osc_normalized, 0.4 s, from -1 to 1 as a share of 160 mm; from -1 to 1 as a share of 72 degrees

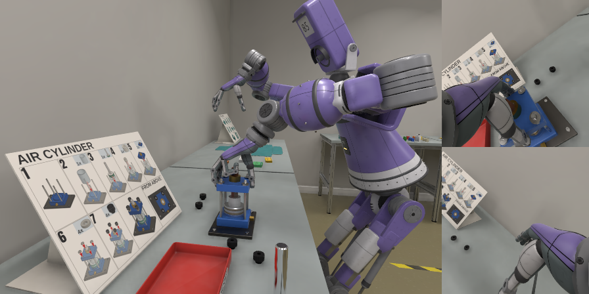R 496 -81 338, 0 0 -100, 100 0 0, 96, tips 15 -12 123, 21 106 124, 4 106 125, -13 107 122. L 481 285 129, 0 0 -100, -98 17 0, 84, tips 15 2 125, 24 -97 126, 6 -97 125, -10 -41 60. Base. Camera 505 1025 350, 2 -99 -16, -100 -2 0

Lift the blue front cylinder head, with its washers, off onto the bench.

[0.000, 0.000, 0.000, 0.000, 0.000, 0.000, -1.00, 0.000, 0.000, 0.000, 0.000, 0.000, 0.000, 0.000, 0.000, 0.000, 0.000, 0.000, 0.000, -0.002, -0.001, 0.135, 0.000, 0.000, 0.000, -0.45, 0.000, 0.000, 0.000, 0.000, 0.000, 0.000, 0.000, 0.000, 0.000, 0.000, -0.006, -0.010, 0.000, 0.000, 0.000]
